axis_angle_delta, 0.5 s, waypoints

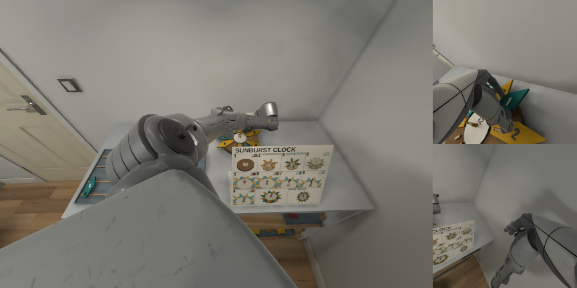R 449 3 1464, 0 0 -100, 100 0 0, 104, tips 9 -10 133, 25 112 135, 7 113 135, -11 113 131. L 658 601 904, 9 4 -99, 41 -91 0, 18, tips 16 -27 122, 18 -74 123, 7 -48 69, -11 -46 62. Base. Head 59 50. Camera 97 68 1619, 33 55 -76, 85 -52 0

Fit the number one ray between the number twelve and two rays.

right position: 0.1 -0.1 0.0; rotation: 0.95 -0.23 -0.23 0.1; thumb: 0.0 0.0 0.0; index: 0.0 0.0 0.0; ring: 0.0 0.0 0.0
left position: -0.1 0.1 -0.8; rotation: -0.32 0.21 0.92 2.5; gripper: 0.3; thumb: -0.1 -0.5 -0.1; index: 0.0 0.5 -0.1; middle: 0.0 0.1 0.1; ring: 0.0 0.0 0.0
base: 0.0 0.0 0.0
